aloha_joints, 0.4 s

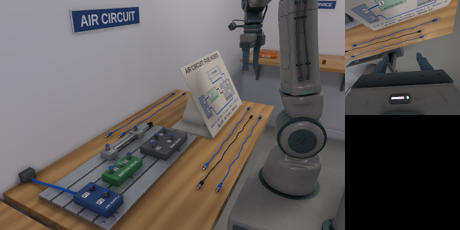R joints -14 9 -75 105 5 76 -52, 277 -323 269, -8 1 -100, -19 -98 0, 77. Torso joints 486. Base. Camera 48 715 516, 44 -80 -41, -88 -48 0
[-0.238, 0.156, -1.307, 1.833, 0.093, 1.319, -0.907, 0.70, 0.486, 0.000, 0.000, 0.000]

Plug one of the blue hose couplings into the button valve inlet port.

[-0.437, 0.254, -1.304, 1.813, 0.171, 1.416, -0.521, 0.51, 0.485, 0.000, 0.000, 0.000]
